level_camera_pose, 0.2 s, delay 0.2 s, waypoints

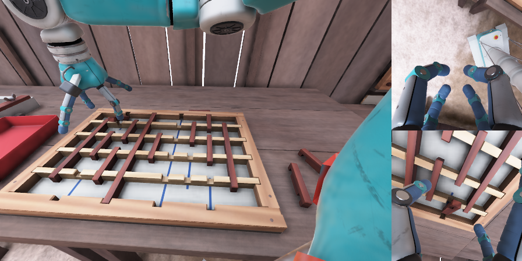R -239 187 329, -1 99 14, -90 -7 43, 89, tips 0 -54 123, 96 0 108, 0 49 123, -96 0 108. L -435 52 -65, 1 100 -1, 39 0 92, 31, tips 0 22 123, 22 0 123, 0 -22 123, -22 0 123. Base. Head -43 38. Camera 278, 0 61 79, 100 0 0
R440547332499599514410493543089t500500500i500500500m500500500r500500500 L391513234501600499539500592031t500500500i500500500m500500500r500500500 B500500500 E500500

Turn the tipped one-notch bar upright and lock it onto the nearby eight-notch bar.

R440549343499600502402499518061t500512500i499500501m500482500 L391513233501600499539500592031t500501499 B500500501 E502500
